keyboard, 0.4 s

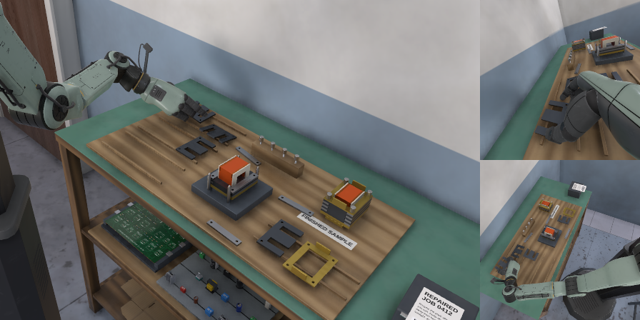R -86 698 1210, 55 63 55, 69 3 -73, 51, tips 19 8 149, 20 104 150, 8 52 90, -13 48 80. Base. Camera 744, 5 59 80, 100 -9 0

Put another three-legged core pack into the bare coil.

> f16 w1 i1 j1
